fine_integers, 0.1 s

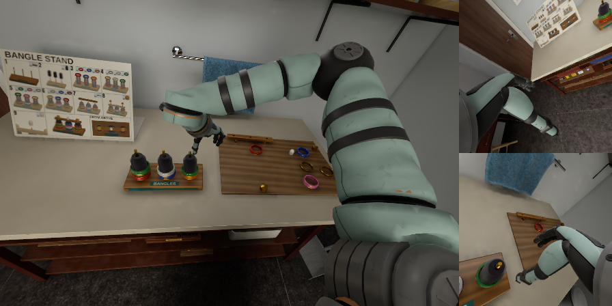R 541 -283 164, 14 2 -99, 13 -99 0, 68, tips 12 -1 104, 18 80 106, 3 80 106. L 337 401 306, 0 0 -100, -100 0 0, 81, tips 13 10 103, 18 -89 104, 3 -90 105. Base. Head -37 31. Camera 189 -53 520, 55 -51 -66, -58 -80 14
54112,-28319,16384,-31150,-1998,-2248,6829,1238,-121,10424,1798,7951,10551,343,7986,10559,33682,40062,30553,22211,-22201,34,8060,1276,1035,10331,1779,-8905,10425,343,-8954,10525,0,0,0,-6418,5404

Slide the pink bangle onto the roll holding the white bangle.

51332,-32804,15034,-31232,-1737,-1861,6887,1242,-193,10423,1793,7972,10548,348,8007,10559,33682,40052,30560,22225,-22208,21,8060,1276,1035,10331,1779,-8905,10425,343,-8954,10525,-13,3,0,-6403,5410
